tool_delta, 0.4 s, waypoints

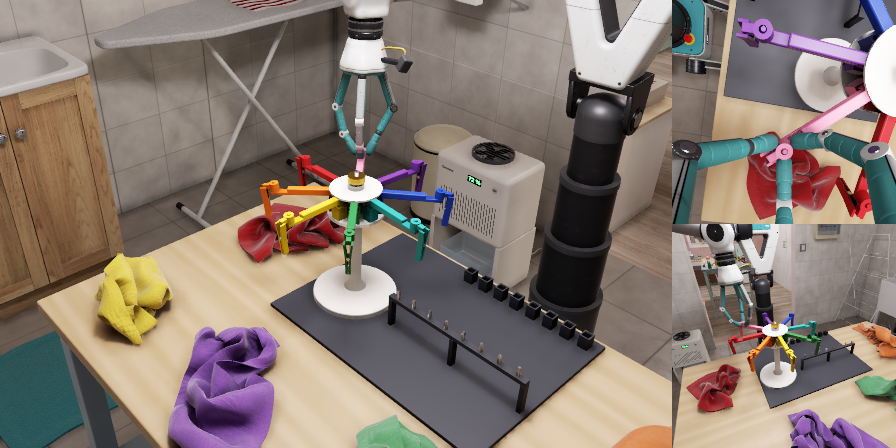R 45 578 1151, -2 99 -11, -92 -6 -38, 14, tips 0 -13 199, 12 7 200, -11 7 199. Base. Camera 803, 0 54 84, 100 0 0

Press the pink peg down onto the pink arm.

R500501500500500500501t500499499i501500499m499501499 B500500500
